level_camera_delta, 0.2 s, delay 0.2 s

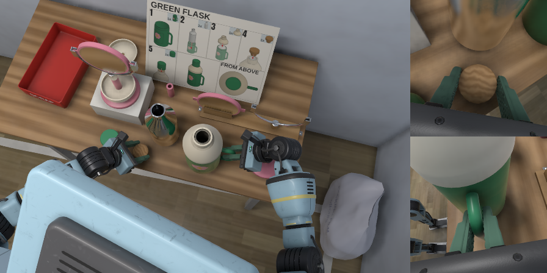R 70 1171 302, -72 69 13, 18 0 98, 14. L -216 1239 329, 52 77 37, 57 1 -82, 50. Base. Camera 2024, 0 96 29, 100 0 0

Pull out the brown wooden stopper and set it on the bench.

R500500500500500500487 L500507500500500500490 B500500500
